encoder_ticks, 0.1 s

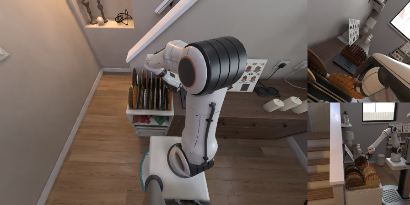R joints -21 17 111 -63 87 105, 534 35 194, -1 -4 -100, 0 -100 4, 13, tips 21 49 177, 33 84 178, 9 84 178, -14 57 94, -30 55 85. Torso joints 578. Base. Camera 11 159 811, 54 2 -84, 3 -100 0
1804,2243,3315,1328,3032,3241,13,21,49,177,33,84,178,9,84,178,-14,57,94,-30,55,85,578,0,0,2048

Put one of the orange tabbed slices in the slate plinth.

1804,2255,3323,1332,3011,3261,13,21,49,177,33,84,178,9,84,178,-14,57,93,-31,56,84,578,0,0,2048
